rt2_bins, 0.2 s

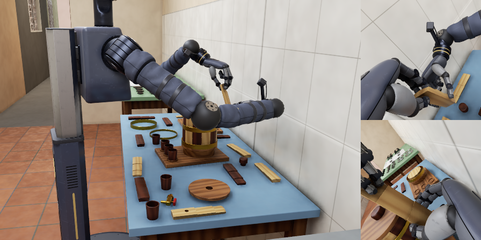R 533 -173 238, -61 73 -31, 77 64 -3, 32, tips 14 23 124, 23 70 125, 6 70 125, -10 43 56, -22 41 51. L 509 -138 330, 18 -26 -95, -62 72 -32, 5, tips 15 -36 124, 24 -56 126, 5 -56 125, -9 -40 61, -21 -40 55. Base. Camera -213 -1278 559, 40 87 -27, 91 -41 2

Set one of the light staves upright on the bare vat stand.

0 128 128 128 128 128 128 160 127 117 130 128 134 129 128 134 130 128 128 128 128 128 128 128 128 128 128 128 128 255 128 128 128 128 128 128 128 128 128 127 128 126 128 127 127 128 128 128
